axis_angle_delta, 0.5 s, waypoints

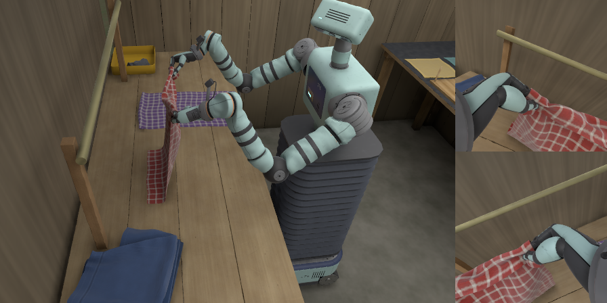R 624 -140 1210, 43 77 -47, 83 -54 -12, 0, tips 11 35 104, 18 39 105, 3 39 105. L 623 132 1207, 42 -77 -47, -84 -53 12, 0, tips 9 -35 104, 18 -37 104, 3 -41 106. Base. Camera 618 1116 1893, -13 -74 -66, -99 15 4

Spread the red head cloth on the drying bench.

right position: 4.8 0.0 5.4; rotation: 0.08 -1.00 -0.03 6.1; gripper: 0.0; thumb: 0.7 3.7 -2.4; index: -0.4 -2.4 -1.5; middle: 0.2 -1.4 -0.9
left position: 4.8 0.0 5.3; rotation: 0.00 -1.00 0.03 5.8; gripper: 0.0; thumb: 0.9 -3.8 -2.4; index: -0.4 2.2 -1.4; middle: 0.2 1.4 -0.8
